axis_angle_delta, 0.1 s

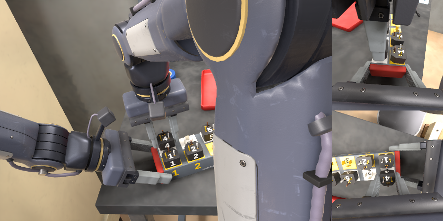R 407 -45 71, 0 0 -100, -35 94 0, 32. L 381 -30 24, 29 -77 -57, -94 -35 0, 75. Camera 1 -165 489, 75 19 -63, 11 -98 -17

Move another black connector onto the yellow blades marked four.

right position: 0.0 0.0 0.3; gripper: 0.0
left position: 0.0 0.0 -0.4; rotation: 0.82 0.55 0.15 0.5; gripper: 6.5
